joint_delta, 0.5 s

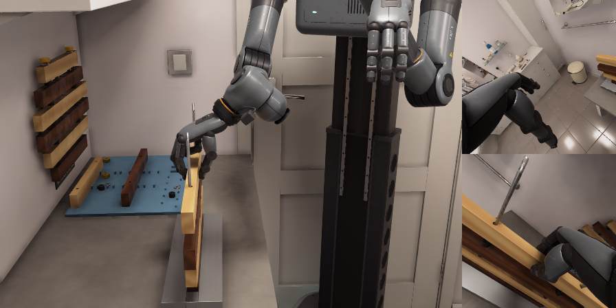R joints 26 4 -34 73 -25 -94 92, 606 -139 227, 5 -10 -99, 56 -82 11, 16, tips 17 30 124, 25 62 125, 6 63 124, -13 42 57. L joints 20 8 -12 128 -10 -115 30, 509 216 464, 0 0 -100, -94 -33 0, 96, tips 17 13 122, 29 -106 123, 6 -107 125, -18 -107 121. Torso joints 896. Camera 1424 490 627, -79 -51 -33, -54 84 -2

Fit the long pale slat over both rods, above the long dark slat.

R509525463483539512537506t500497500i500503500m500503500r500499500 L500500500500500501500500
